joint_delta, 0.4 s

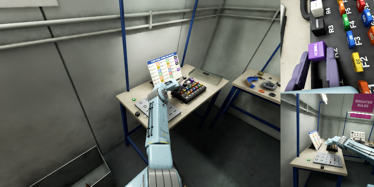R joints 39 81 -47 44 -14 21 -119, 484 -729 69, 0 -87 -50, -100 0 0, 31. Torso joints 575. Base. Head -38 38. Camera 8 131 712, 61 -49 -62, -62 -78 0

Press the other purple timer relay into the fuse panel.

R507503505487498507494469 B500500500
